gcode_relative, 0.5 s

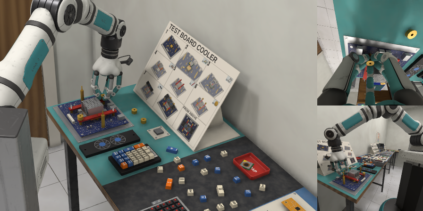R 644 -200 52, -16 13 -98, -97 18 18, 19, tips 0 -16 147, 15 -5 146, 10 15 147, -11 15 148, -17 -5 147. Base. Camera -953 -409 1085, 83 1 -56, 3 -100 4

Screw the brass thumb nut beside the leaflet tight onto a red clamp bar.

G91 G1 X-0.5 Y0.0 Z4.6 A4.0 B-5.6 C30.6 S27.4
M100 (thumb) 0.0 -5.4 -0.3
M100 (index) 4.9 -1.7 -0.6
M100 (middle) 3.2 3.6 -0.5
M100 (ring) -2.2 3.4 -0.8
M100 (little) -5.9 -1.5 -0.7
